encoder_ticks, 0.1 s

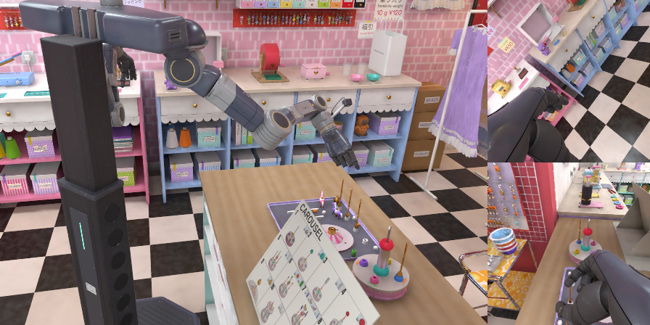R joints 59 56 -73 59 4 -97 153, 475 -609 228, 34 -48 -81, -82 -57 0, 14, tips 15 27 125, 15 67 125, 6 44 74, -10 40 66, -21 39 60. L joints 21 27 11 123 1 -113 -9, 406 366 361, 0 0 -100, -92 -39 0, 96, tips 15 12 123, 21 -106 124, 4 -106 125, -13 -107 122, -28 -104 102. Torso joints 756. Base. Camera -822 -961 858, 76 47 -44, 53 -85 3
2714,2684,1213,2714,2099,945,3791,14,15,27,125,15,67,125,6,44,74,-10,40,66,-21,39,60,2288,2354,2175,3444,2059,765,1947,96,15,12,123,21,-106,124,4,-106,125,-13,-107,122,-28,-104,102,756,0,0,2048

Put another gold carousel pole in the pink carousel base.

2711,2685,1214,2710,2099,945,3792,14,15,26,125,15,66,125,6,44,74,-10,40,66,-21,39,60,2288,2355,2175,3441,2058,767,1947,96,15,12,123,21,-106,124,4,-106,125,-13,-107,122,-28,-104,102,756,0,0,2048
